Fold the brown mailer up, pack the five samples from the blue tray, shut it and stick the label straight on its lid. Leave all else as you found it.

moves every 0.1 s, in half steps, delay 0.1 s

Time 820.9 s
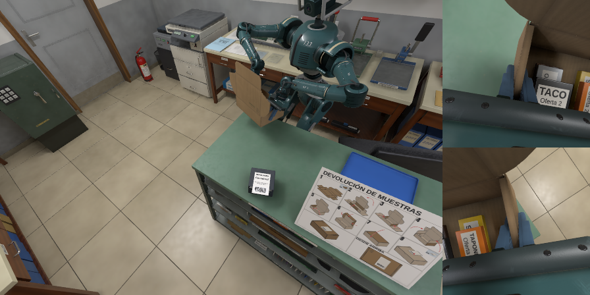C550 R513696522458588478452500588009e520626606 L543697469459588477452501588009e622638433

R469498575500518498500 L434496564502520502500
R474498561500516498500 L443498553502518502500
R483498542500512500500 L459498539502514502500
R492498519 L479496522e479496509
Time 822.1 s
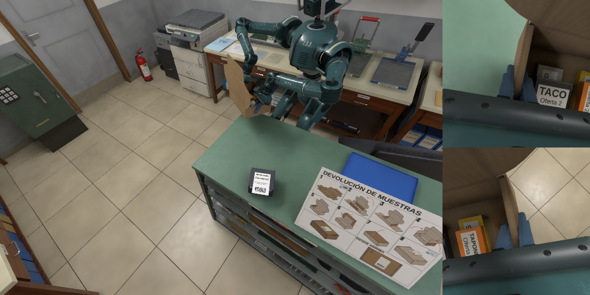C550 R504696539456588483463500593009e518627620 L528697483457589482462501593009e605637439

B510484500
B512481500
B513477501
B515474501
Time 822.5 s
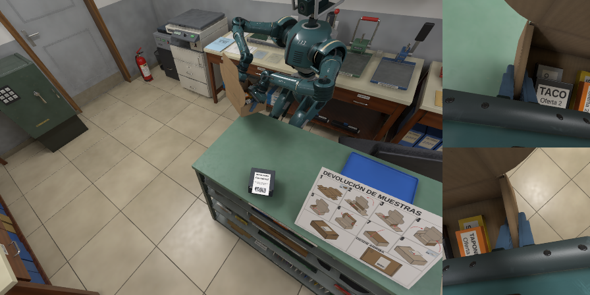C550 R497696544456588483462500593009e511627625 L522697488457589482462501593009e597637445

B516472500
B518470500
B519467500
B521465501
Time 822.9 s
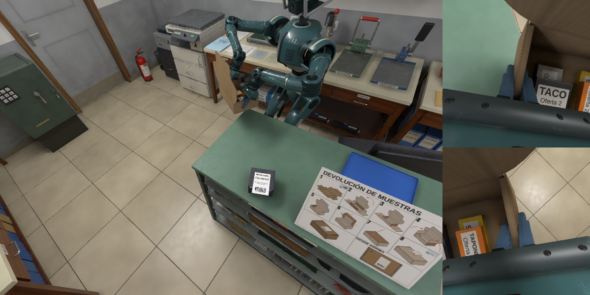C550 R485696553456588483462500593009e499627634 L510697497457589482462501592009e586637454

B522463500
B522462500
B522462500
B523461501
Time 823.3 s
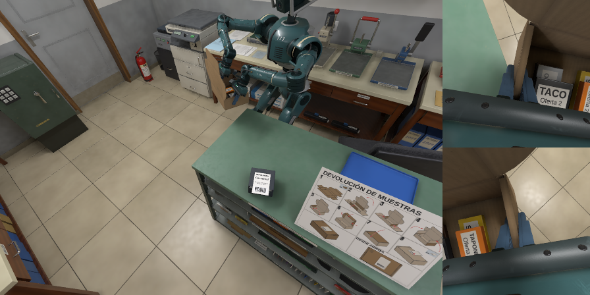C550 R469696566456588482462500593009e484627646 L493697510457589482462501592009e571637466

B524461501
B523461501
B523461500
B522462500
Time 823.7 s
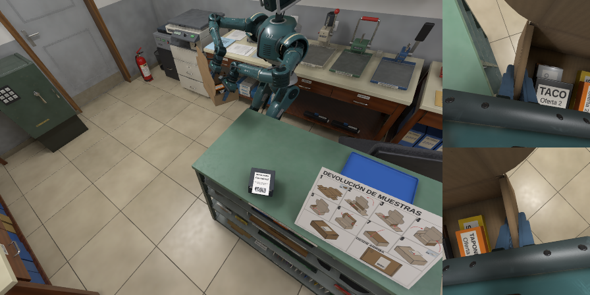C550 R455696576456588482462500593009e468627657 L480697520457589482462501592009e556637478

B522463500
B521465501
B520467501
B518469500
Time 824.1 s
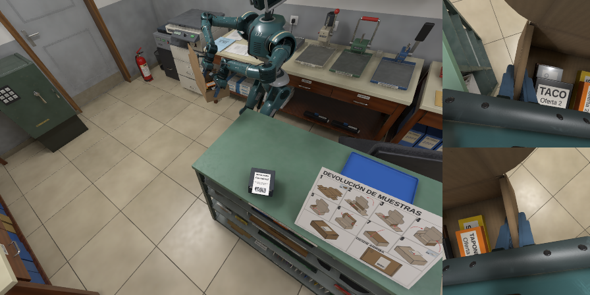C550 R441696586456588482462500592009e454627668 L466697530457589482462501592009e542637488

L500496502 B516471500
B515474500
B514477500
B512480500
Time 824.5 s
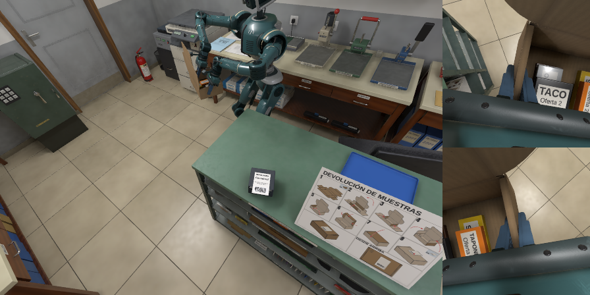C550 R429696595456588482462500593009e443627676 L454697539457589482462501592009e531637496

B510483501
B508487500
B506490500
B503494500
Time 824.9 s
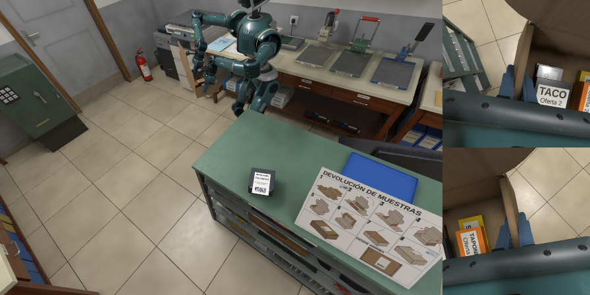C550 R424696599456588482462500592009e438627680 L449697543457589482462501592009e526637500

B502497500
B506496502
B517490505
B529482507
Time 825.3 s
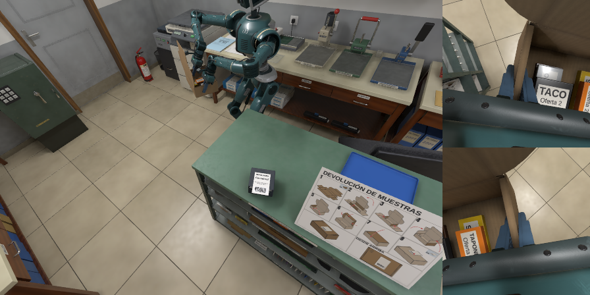C550 R420696599456588482461500592009e434627680 L445697543457588481461500592009e523637501

B540475509
B547471512
B551468514
B553467514
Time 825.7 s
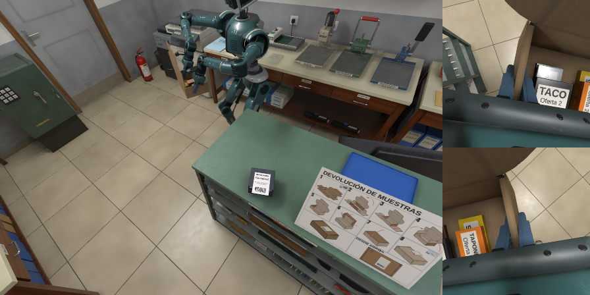C550 R397696598457588480458500591009e410627680 L424697543458589480457501591009e505637504

B551469513
B546472511
B538477510
B528483507
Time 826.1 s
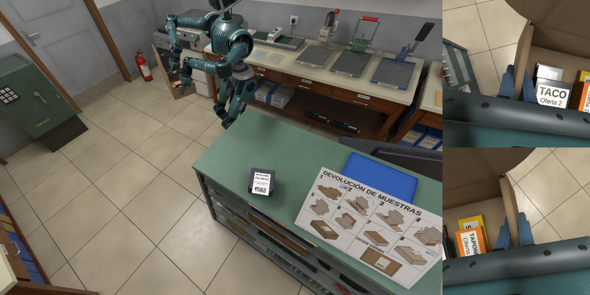C550 R378696597458588479455500589009e385627679 L407697543459589479455501589009e486637506

B516490504
B506496502
B504500503
B508501505
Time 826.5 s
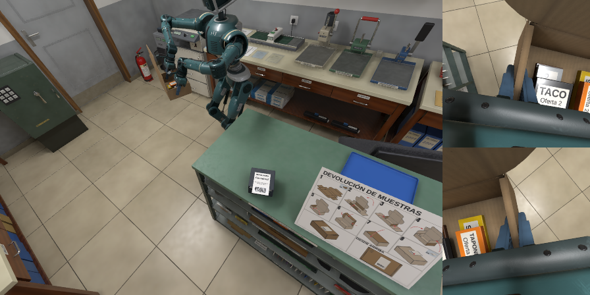C550 R373696595458588478454500589009e379627678 L403697542459588478454501589009e482637506

B516500508
B523499511
B529498514
B535498516
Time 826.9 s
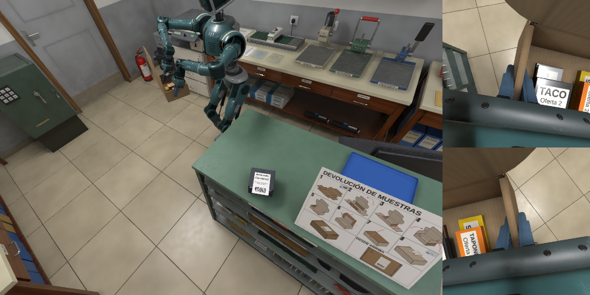C550 R367696588459588477452500587009e370627671 L398697535460589477451501587009e478637502

B540499519
B545499522
B549499524
B553499526
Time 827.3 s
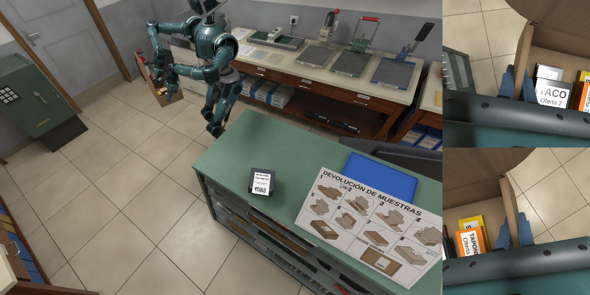C550 R351696569460588474445500584009e351627654 L386697519461589474445501583009e470637493

B558499528
B562499530
B565499532
B567499533
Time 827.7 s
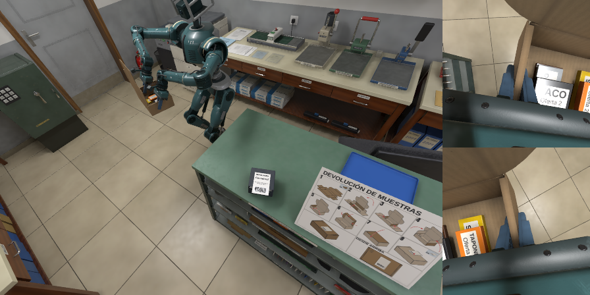C550 R336696548463588471439500579009e327627630 L375697500464589471439501579009e459637480

B570499534
B572499535
B573499536
B574499537
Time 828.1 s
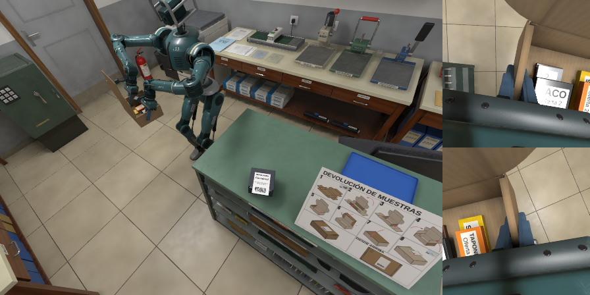C550 R319696518466588468431500572009e301627598 L362697475467589467431501572009e449637463

B575499537
B575499537
B574499536
L500496502500502502500 B573499536
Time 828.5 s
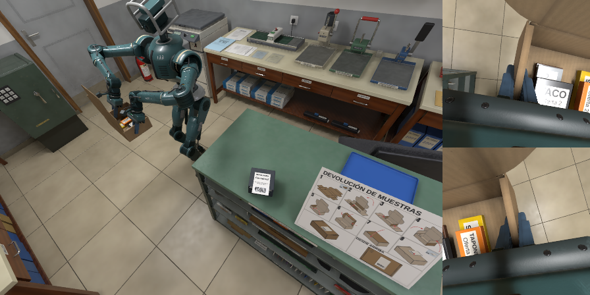C550 R304696484470588464423500564009e278627563 L352697446471589464423501564009e439637445

L500496504 B571499535
B569499534
B567499533
B564499531
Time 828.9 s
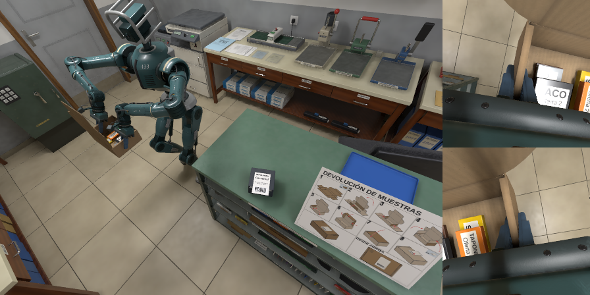C550 R294696452473588461417500556009e260627527 L346697419475589461417501556009e433637426

L498496502 B560499529
B556499528
B552499526
B548499524
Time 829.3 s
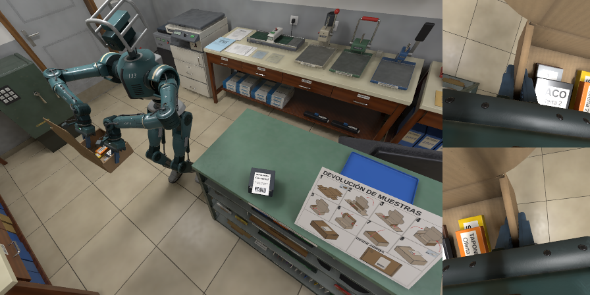C550 R288696422477588459412500548009e248627497 L343697394479589459412501548009e429637411

B543499521
B538499518
B532499516
B527499513
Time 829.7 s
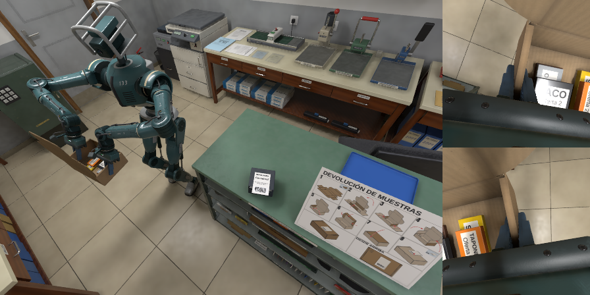C550 R286696404479588458410500543009e242627476 L342697380481589458410501543009e427637400

B521499510
B515499507
B509499505
hold
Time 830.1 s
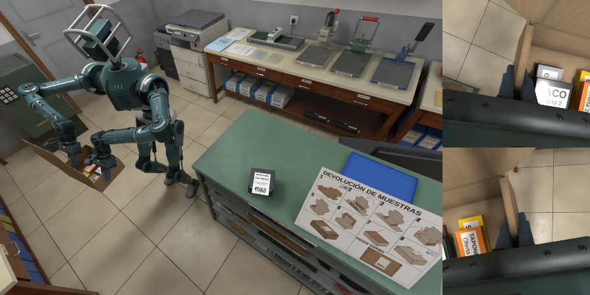C550 R285696398480588457409500541009e239627467 L342697374482589457409501541009e426637396

B504499504
B508498511
B515497519
B522496526
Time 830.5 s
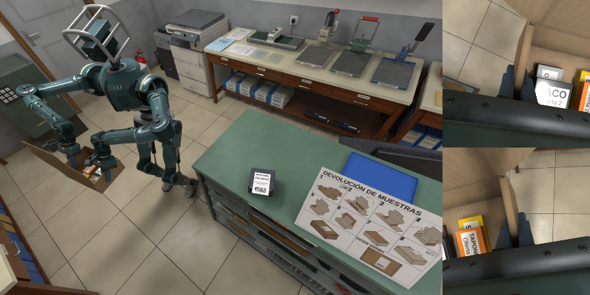C550 R287696392482588456407500538009e238627461 L344697371483588456407501538009e427637395

B528494532
B532493539
B537493545
B542492551
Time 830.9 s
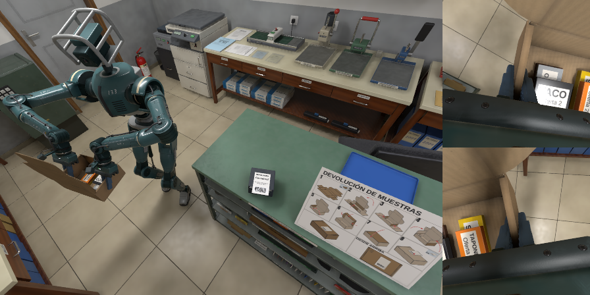C550 R293696373487588454404500526009e236627437 L352697358489588455403501526009e431637393

B547491557
B552491562
B556490566
L498498500 B559490571
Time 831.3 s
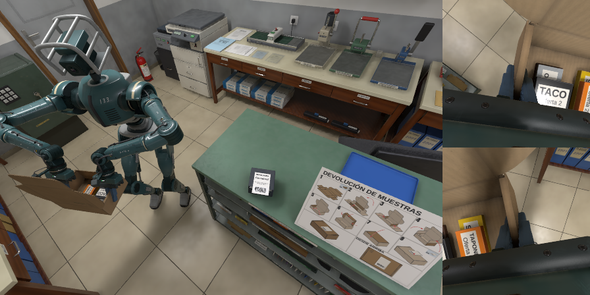C550 R304696348495588453401500510009e238627398 L365697343496588454401501510009e438637390

B562490575
B564490578
B567489581
B569489583
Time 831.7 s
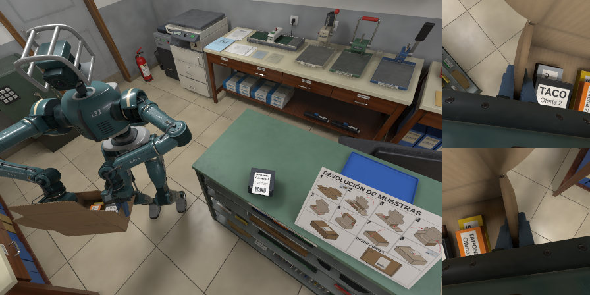C550 R327696317506588453401500487009e251627350 L387697326507588454401501487009e448637389

B570489584
B570489585
B571489586
B571489586
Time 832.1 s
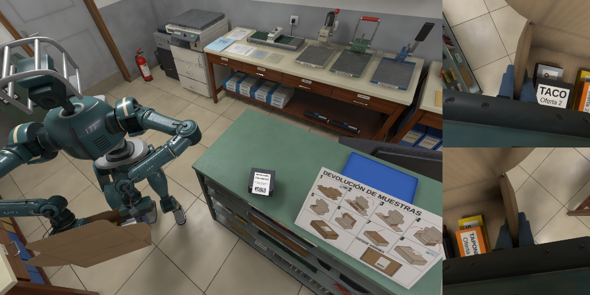C550 R359696290518588456407500463009e278627303 L415697314518588457407501462009e458637390

B570489584
B569489583
B567489581
B565489579
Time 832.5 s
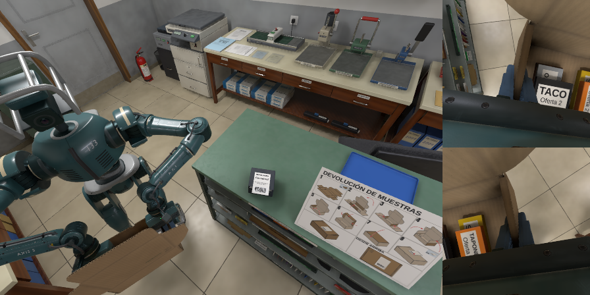C550 R397696272528588462419500441009e314627265 L445697309528589463420501440009e468637393

B562489575
B559490571
B556491567
B552491563
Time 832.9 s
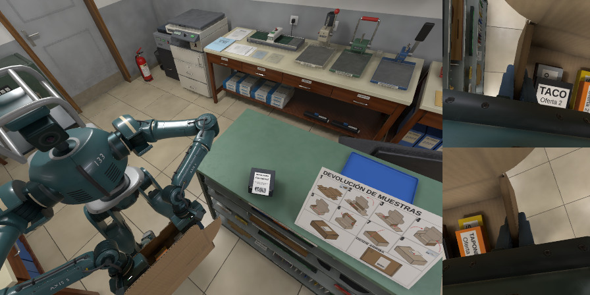C550 R432696264535588469434500425009e353627240 L471697311536589470434501425009e475637398

B547491558
B542492552
B538492546
B533493539
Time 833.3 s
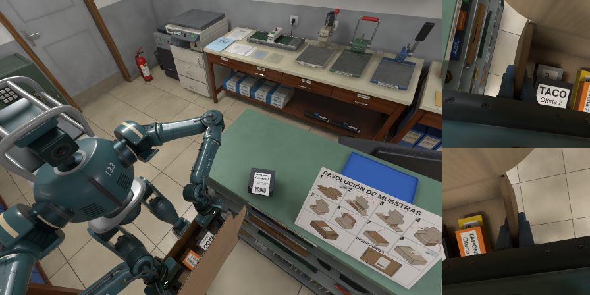C550 R461696264540588475448500415009e384627227 L491697317540589477448501414009e480637403

B527494533
B521496526
B516497520
B510498513
